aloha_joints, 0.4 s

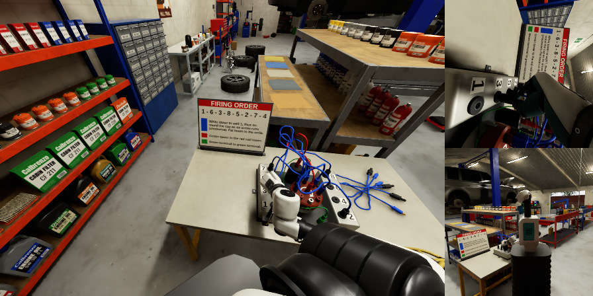R joints -43 48 127 -26 -60 27, 293 -448 135, 12 -72 -68, 99 15 0, 0, tips 15 38 123, 16 56 125, 7 45 63, -10 43 56, -22 42 51. Torso joints 435. Base. Head -30 42. Camera 61 -46 725, 64 -37 -67, -50 -87 0
[-0.746, 0.841, 2.219, -0.452, -1.042, 0.475, 0.00, 0.015, 0.038, 0.123, 0.016, 0.056, 0.125, 0.007, 0.045, 0.063, -0.010, 0.043, 0.056, -0.022, 0.042, 0.051, 0.435, 0.000, 0.000, 0.000, -0.523, 0.735]

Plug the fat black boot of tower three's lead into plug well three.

[-0.610, 0.639, 2.189, -0.461, -1.108, 0.307, 0.00, 0.021, 0.079, 0.099, 0.025, 0.015, 0.098, 0.007, 0.045, 0.063, -0.010, 0.043, 0.056, -0.021, 0.041, 0.052, 0.435, 0.000, 0.000, 0.000, -0.522, 0.735]
